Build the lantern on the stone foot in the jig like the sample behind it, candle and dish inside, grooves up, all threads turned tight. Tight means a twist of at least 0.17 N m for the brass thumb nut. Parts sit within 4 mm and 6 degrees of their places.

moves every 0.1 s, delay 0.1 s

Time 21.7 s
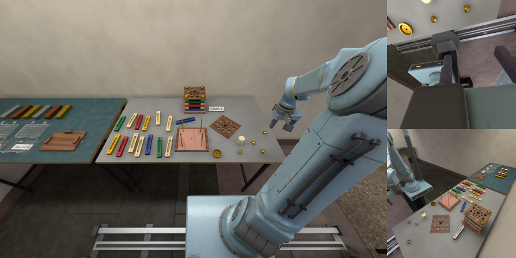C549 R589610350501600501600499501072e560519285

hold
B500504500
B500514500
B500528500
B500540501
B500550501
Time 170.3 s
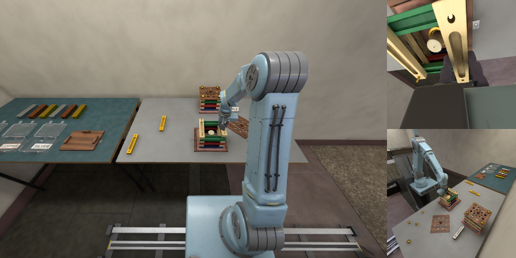C549 R536640379497600503600503501027e540533318

hold
hold
hold
R500502500499500499500
R500505500498500499500
R500509501498500499500
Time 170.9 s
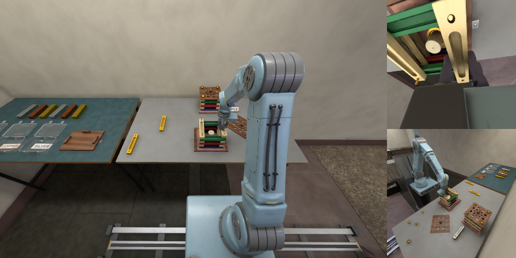C549 R536642379498600501600502501027e539534319

R500512500499500499500
R500510500
R500505500500500499510
R499501500500500499506
R498501500
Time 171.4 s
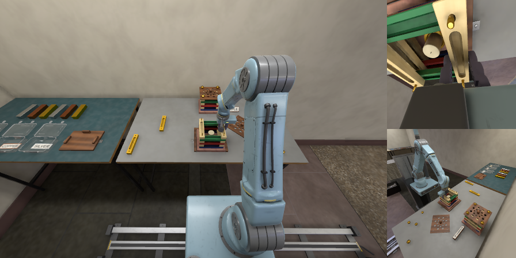C549 R536645379500600501600500501035e538536322

R498500500
hold
hold
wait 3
R500495500
R501489500
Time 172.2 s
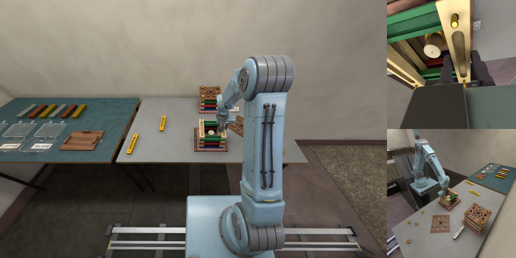C549 R535645379500600500600500501033e538536321

R502477501500499500500
R505470503500498500500
R514477507500493501500
R524491513500488501500
R535509519500485500500
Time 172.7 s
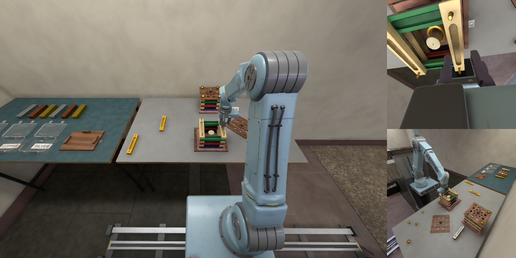C549 R541634382499600501599501511033e542533317

R541520522500482500500
R544525523500480500500
R544525523500480500500
R544526523500480500500
R545527523500480500500
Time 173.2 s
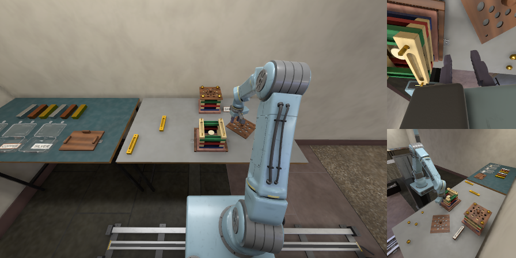C549 R562645393500600500591500542033e558546331

R544526523501480500500
R541523522501481500500
R535520518501485500500
R527516514500490500500
R517510509500495500500
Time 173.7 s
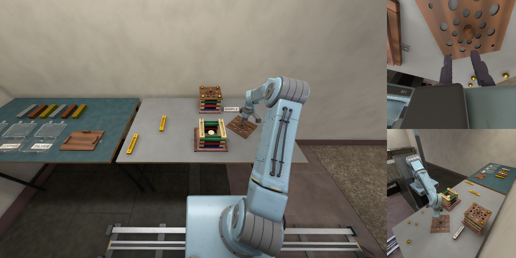C549 R583658404500600500572501569033e572561339

R508505505
hold
hold
hold
R497503502
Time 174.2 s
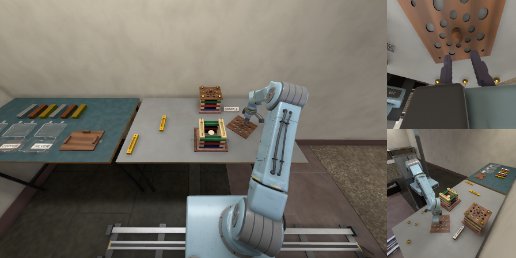C549 R587659406500600500570501571033e574563340

R495508505500499500500
R493515507
R492521508
R495524506501500500500
R499522502
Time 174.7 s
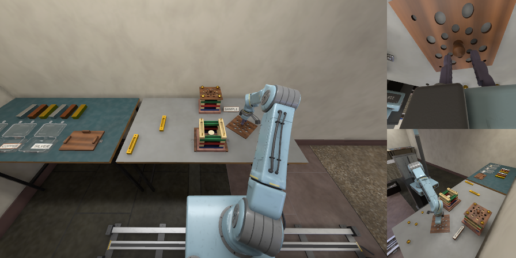C549 R584668409500600500570500572033e573570344

R501516500
R500510500500500500481
R501504501
hold
R501500501
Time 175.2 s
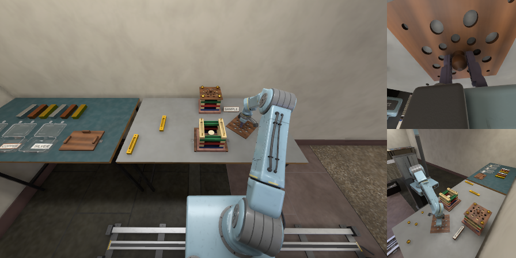C549 R584673410500600500570500572023e573573345

hold
hold
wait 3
R500495500
R500488500
R500474500
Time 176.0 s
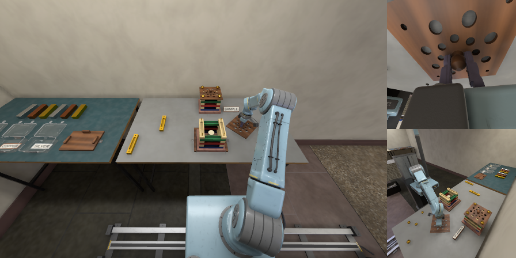C549 R584669410500600500570500572023e573572345

R499461499500501500500
R493454495500503500500
R485453490500505500500
R476456484499508500500
R470460480499511500500
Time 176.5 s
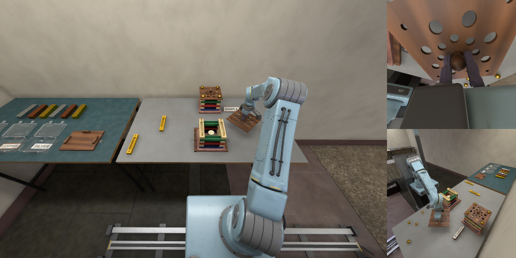C549 R578648406500600500575500566023e567555336

R466464477500512499500
R464466476500513500500
R462472474499514500500
R459480473499515500500
R456490471500516500500
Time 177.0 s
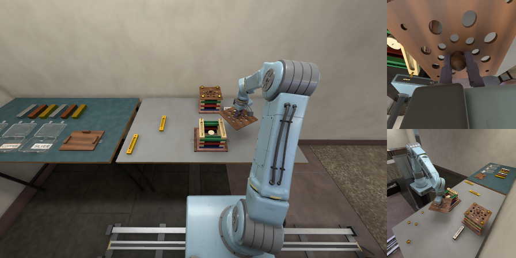C549 R556631390500600501591500542023e553538323

R454496469500517500500
R455500469499517500500
R454501469499516500500
R454501469500516500500
R456500470500516500500
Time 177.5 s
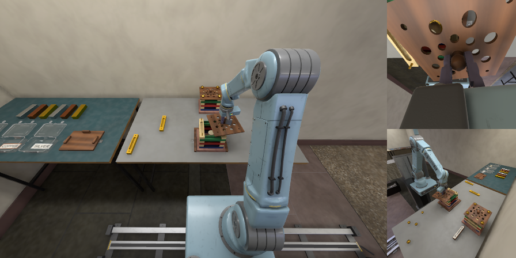C549 R533631375500600501599500515023e539529311

R463500475500512500500
R471500480500508500500
R483500488500504500500
R492500495499502500500
hold
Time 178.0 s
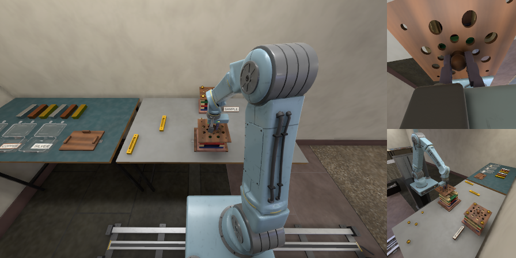C549 R520631366500600500600500500023e533526306

R499499500500500500500
R500499500
hold
R500500501
R501500507
R502500515
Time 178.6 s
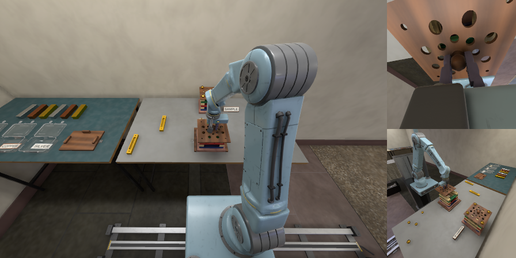C549 R520631367500600501600500501023e533527307

R502500523
R502501526501500501500
R502502522
R502504514
R501506507
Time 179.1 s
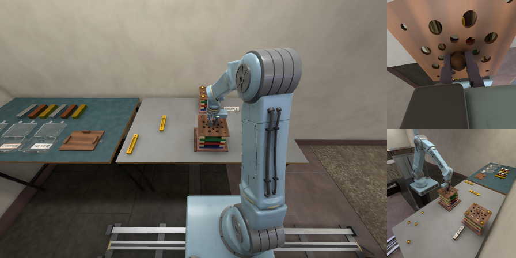C549 R521632377499600501600501500023e533531314

R500507503
R500508500
R500508499
R500508500
R500508500
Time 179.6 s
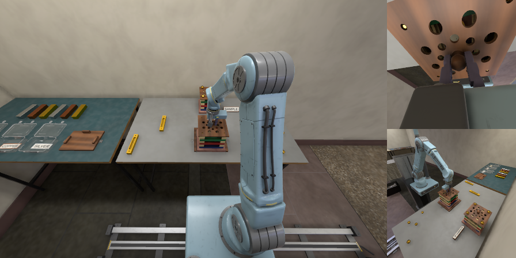C549 R521637379499600501600501500023e533533317

R500507500
R500505500
hold
hold
hold
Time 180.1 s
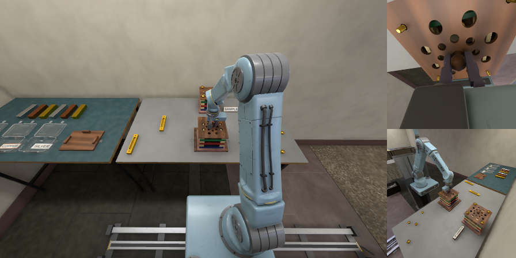C549 R521639379499600501600501501023e532534318

R500500500500499500510
hold
R500500500500500500500
hold
hold
hold
